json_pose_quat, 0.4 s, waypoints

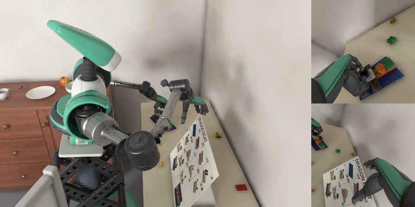R 482 -131 1043, 0 -1 -100, 83 56 0, 96, tips 15 -12 123, 21 106 124, 4 106 125, -13 107 122, -28 104 102. L 438 313 797, 0 -1 -100, -97 -25 0, 8, tips 17 -30 107, 18 -62 108, 7 -45 63, -10 -43 56, -22 -41 51. Base. Camera 151 -1099 1700, 15 85 -50, 98 -18 -2
{"right": {"position": [0.482, -0.131, 1.043], "rotation": [0.003, 0.471, 0.882, -0.002], "gripper": 0.096, "thumb": [0.015, -0.012, 0.123], "index": [0.021, 0.106, 0.124], "middle": [0.004, 0.106, 0.125], "ring": [-0.013, 0.107, 0.122], "little": [-0.028, 0.104, 0.102]}, "left": {"position": [0.438, 0.313, 0.797], "rotation": [0.002, 0.790, -0.613, 0.003], "gripper": 0.008, "thumb": [0.017, -0.030, 0.107], "index": [0.018, -0.062, 0.108], "middle": [0.007, -0.045, 0.063], "ring": [-0.010, -0.043, 0.056], "little": [-0.022, -0.041, 0.051]}, "base": [0.000, 0.000, 0.000]}

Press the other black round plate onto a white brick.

{"left": {"position": [0.439, 0.310, 0.791], "rotation": [0.001, 0.794, -0.608, 0.005], "gripper": 0.000, "thumb": [0.017, -0.034, 0.104], "index": [0.019, -0.055, 0.105], "ring": [-0.010, -0.043, 0.057]}, "base": [0.000, 0.000, 0.001]}
